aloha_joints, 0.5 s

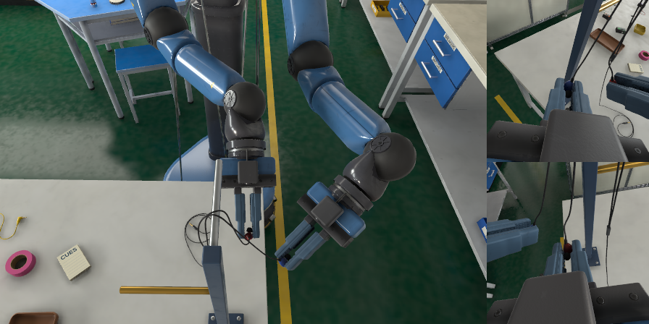R joints -44 41 59 -37 -50 43, 690 227 291, 85 17 -51, 20 -98 0, 13. L joints 23 33 72 53 -78 -64, 725 298 292, 63 -59 -51, -68 -73 0, 13. Torso joints 777. Base. Camera 923 250 786, -60 -9 -79, -16 99 1
[0.400, 0.584, 1.251, 0.934, -1.359, -1.118, 0.14, -0.765, 0.710, 1.022, -0.643, -0.878, 0.751, 0.14, 0.777, 0.000, 0.000, 0.000]

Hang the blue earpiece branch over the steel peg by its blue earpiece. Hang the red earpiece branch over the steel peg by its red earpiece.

[0.396, 0.583, 1.250, 0.931, -1.353, -1.118, 0.11, -0.763, 0.707, 1.027, -0.641, -0.877, 0.748, 0.10, 0.777, 0.000, 0.000, 0.000]
